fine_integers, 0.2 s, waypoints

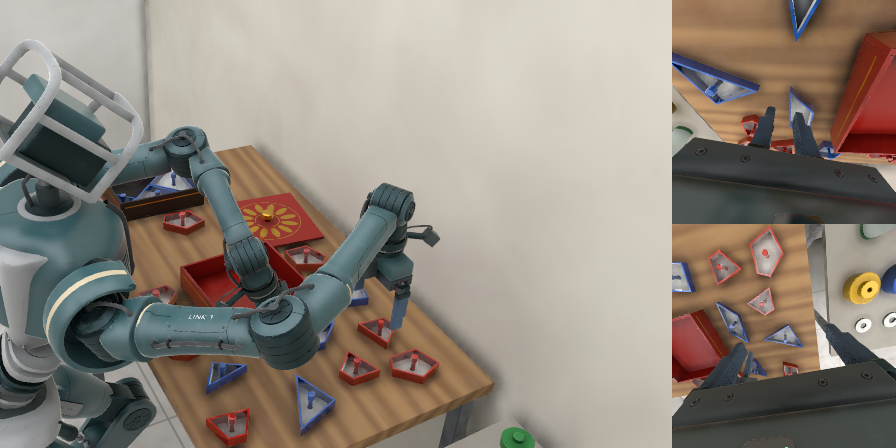R 499 -334 241, 0 1 -100, 0 -100 -1, 110. L 395 -186 89, 34 -9 -94, 26 97 0, 26. Base. Camera -194 -1163 1103, 48 68 -55, 85 -52 9
49878,-33428,24057,-31354,-26,-69,11000,39540,-18622,8899,3663,27576,-654,2572,0,0,0

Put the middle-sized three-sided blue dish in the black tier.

49863,-33388,24083,-31359,-26,-69,11000,39542,-18585,8906,3662,27575,-664,2572,-89,-3281,17
